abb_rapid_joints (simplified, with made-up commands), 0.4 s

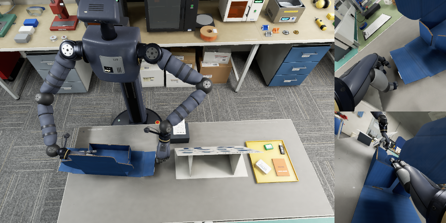R joints 42 36 -65 61 137 -56 -95, 530 -122 10, -2 52 -85, 21 84 50, 30, tips 56 103 75, 27 144 96, 4 153 102, -18 145 97, -40 122 86. L joints 45 65 -73 110 35 -48 63, 500 282 48, -3 -11 -99, -100 0 3, 31, tips 15 -16 124, 15 -80 125, 6 -43 74, -10 -40 66, -22 -39 59. Torso joints 749. Base. Camera 934 361 1186, -56 -4 -83, -7 100 0
T_ROB_R: MoveAbsJ [42.1,36.4,-64.8,61.3,137.1,-55.8,-95.0], v10, fine, tool0;
T_ROB_R: g_MoveTo 29.8;
T_ROB_R: Set_thumb [56.4,103.5,74.8];
T_ROB_R: Set_index [26.8,143.5,96.4];
T_ROB_R: Set_middle [4.3,152.9,101.9];
T_ROB_R: Set_ring [-17.7,145.0,97.2];
T_ROB_R: Set_little [-39.7,122.4,85.5];
T_ROB_L: MoveAbsJ [44.6,64.8,-73.0,109.6,35.2,-47.6,62.6], v10, fine, tool0;
T_ROB_L: g_MoveTo 30.9;
T_ROB_L: Set_thumb [15.3,-15.6,124.3];
T_ROB_L: Set_index [15.0,-79.7,125.4];
T_ROB_L: Set_middle [6.1,-43.3,74.3];
T_ROB_L: Set_ring [-10.2,-40.5,66.3];
T_ROB_L: Set_little [-21.5,-38.7,59.3];
Set_torso [748.8];
Set_base [0.0,0.0,0.0];

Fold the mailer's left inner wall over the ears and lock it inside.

T_ROB_R: MoveAbsJ [41.2,35.8,-64.6,60.1,137.3,-56.2,-96.3], v30, fine, tool0;
T_ROB_R: g_MoveTo 31.4;
T_ROB_R: Set_thumb [59.7,101.9,75.6];
T_ROB_R: Set_index [26.9,143.6,96.4];
T_ROB_R: Set_middle [4.4,153.1,101.7];
T_ROB_R: Set_ring [-17.9,144.5,97.6];
T_ROB_R: Set_little [-40.6,122.6,85.7];
T_ROB_L: MoveAbsJ [42.5,62.8,-73.3,106.8,32.4,-45.8,63.6], v60, fine, tool0;
T_ROB_L: g_MoveTo 25.5;
T_ROB_L: Set_thumb [15.3,-17.6,124.3];
T_ROB_L: Set_index [15.0,-72.1,125.4];
T_ROB_L: Set_middle [6.6,-43.7,74.1];
T_ROB_L: Set_ring [-10.2,-40.5,65.3];
T_ROB_L: Set_little [-21.2,-38.6,59.2];
